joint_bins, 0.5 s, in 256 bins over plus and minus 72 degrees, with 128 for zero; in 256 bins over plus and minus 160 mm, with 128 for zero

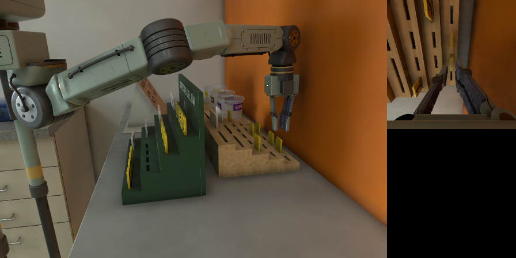R joints 29 112 -104 62 -65 88 -60, 870 16 107, 1 0 -100, 100 0 1, 16. Torso joints 618. Base. Camera 504 -763 359, 13 95 -30, 99 -14 -4

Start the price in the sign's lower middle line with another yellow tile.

129 124 125 132 126 122 130 34 128 128 128 128
